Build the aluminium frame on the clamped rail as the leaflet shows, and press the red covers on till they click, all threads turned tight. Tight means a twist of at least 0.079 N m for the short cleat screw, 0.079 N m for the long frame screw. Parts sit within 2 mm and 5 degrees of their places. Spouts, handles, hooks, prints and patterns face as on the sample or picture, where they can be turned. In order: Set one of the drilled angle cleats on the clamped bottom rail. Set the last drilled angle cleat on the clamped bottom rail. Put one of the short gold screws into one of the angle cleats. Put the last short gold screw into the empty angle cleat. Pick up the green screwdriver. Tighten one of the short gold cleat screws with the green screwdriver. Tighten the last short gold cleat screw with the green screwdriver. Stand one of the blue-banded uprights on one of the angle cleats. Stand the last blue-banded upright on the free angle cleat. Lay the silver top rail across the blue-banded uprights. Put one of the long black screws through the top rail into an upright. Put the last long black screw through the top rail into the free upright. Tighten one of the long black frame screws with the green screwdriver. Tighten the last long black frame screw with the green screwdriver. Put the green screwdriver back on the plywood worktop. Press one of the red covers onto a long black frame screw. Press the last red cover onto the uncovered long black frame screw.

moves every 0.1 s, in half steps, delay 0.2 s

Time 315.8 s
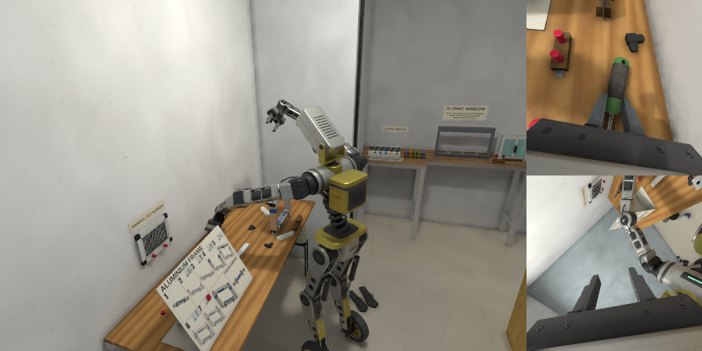C523 R505608680465534413557582509050e584625709 L407763622464579450418500557026e463679603

L500504500500500500516
hold
hold
hold
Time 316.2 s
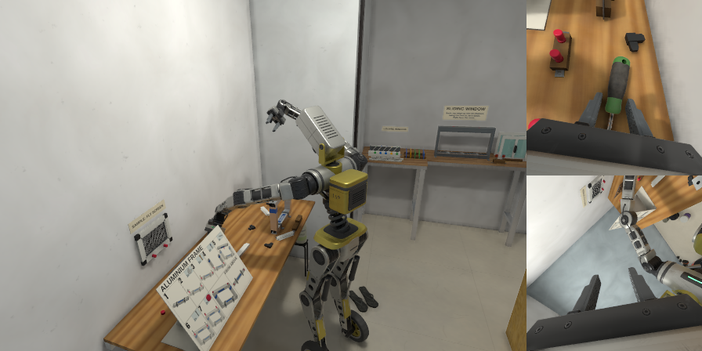C523 R505609680465534413557582509050e584625709 L407764622464578449418500557042e463680603

L502494501
L503486505
L509472512
L514458518
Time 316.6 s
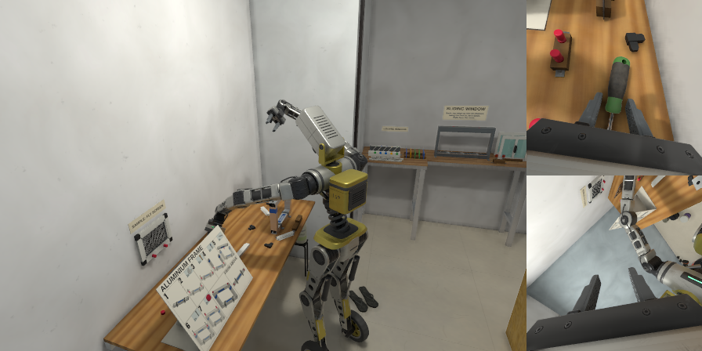C523 R505608680465534413557582509050e584625709 L407762623464579449418500557042e463678603

L512454517501502498492
L509462507501506496500
L512474501501514493500
L514488498501524488500
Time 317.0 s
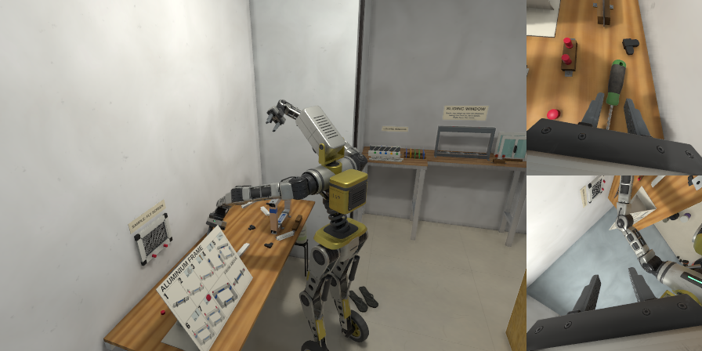C523 R505608680465534413557582509050e584625709 L410754626464579451419500559034e460672599

L515496497504532485500
L517500495502534484500
L518502496502534484500
L518502496502532484500
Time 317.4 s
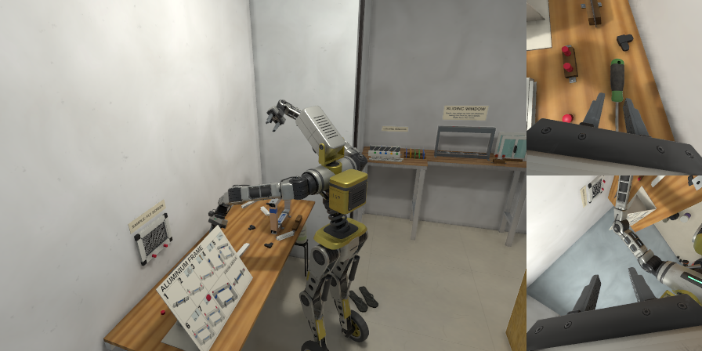C523 R505608680465534413557582509050e584625709 L413752625463584460434507575034e459668591

L519500495502532484500
L518500496502532484500
L518502496502532484500
L521502496502532484500e501484470
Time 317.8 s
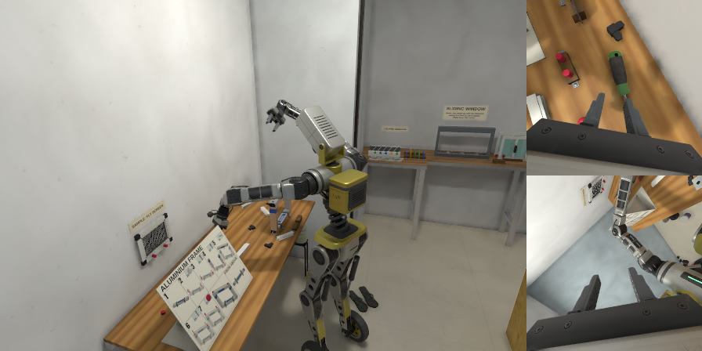C523 R505608680465534413557582509050e584625709 L417752624464589471456512589034e458666582

L519502495502534484500e502486468
L519500495502534484500
L519500495502532484500
L520500498504532485500
